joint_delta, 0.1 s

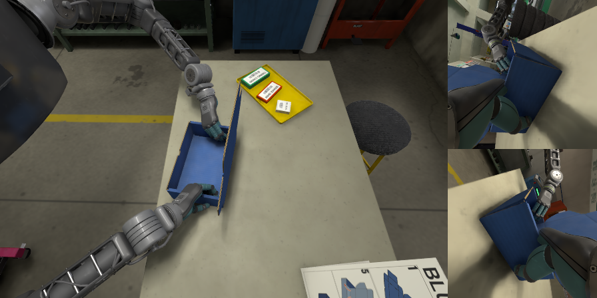R joints 24 36 -51 109 52 -42 -57, 498 -18 27, 57 15 -81, -8 99 13, 5, tips 20 41 123, 20 61 124, 5 63 125, -12 65 121. L joints 1 66 -30 116 85 -24 -81, 474 239 26, 61 -7 -79, -7 99 -14, 7, tips 21 -40 123, 21 -61 124, 4 -63 124, -12 -64 122. Torso joints 320. Base. Camera 603 -173 667, -15 48 -87, 97 26 -2

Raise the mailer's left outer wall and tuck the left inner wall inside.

R493501500505481500509495t500501500r500500500 L473481482498396549528498t500500500i500500499m500500500 T498 B500500500
